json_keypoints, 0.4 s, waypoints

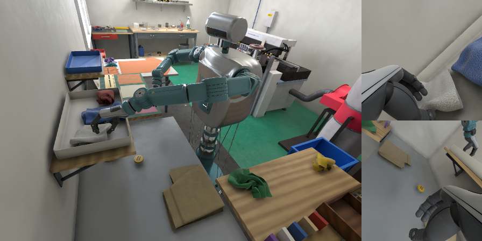R 379 -222 193, 5 9 -99, 50 86 11, 24, tips 15 27 124, 21 66 125, 4 67 125. L 724 210 374, 41 0 -91, -91 0 -41, 30, tips 16 -24 124, 21 -69 125, 4 -69 125. Base. Camera 667 834 860, -35 -73 -59, -92 38 7
{"right": {"points": [372.2, -232.7, 312.2, 367.6, -240.6, 190.6, 389.6, -202.7, 195.2], "thumb": [14.9, 27.3, 124.1], "index": [21.2, 66.2, 125.1], "middle": [4.2, 66.5, 124.7]}, "left": {"points": [674.8, 209.9, 483.6, 700.9, 209.7, 363.9, 746.8, 209.7, 384.4], "thumb": [15.5, -23.9, 124.4], "index": [21.2, -69.2, 125.4], "middle": [4.2, -69.1, 124.9]}, "base": [0.0, 0.0, 0.000]}

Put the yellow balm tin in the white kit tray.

{"right": {"points": [372.2, -232.6, 312.3, 367.5, -240.5, 190.6, 389.5, -202.7, 195.3], "thumb": [15.3, 26.6, 124.1], "index": [21.2, 66.1, 125.1], "middle": [4.2, 66.5, 124.8]}, "left": {"points": [603.5, 204.6, 589.4, 625.2, 204.6, 468.8, 671.9, 204.6, 487.6], "thumb": [16.1, -23.2, 124.5], "index": [21.2, -69.1, 125.5], "middle": [4.3, -69.0, 124.9]}, "base": [0.1, 0.0, 0.000]}
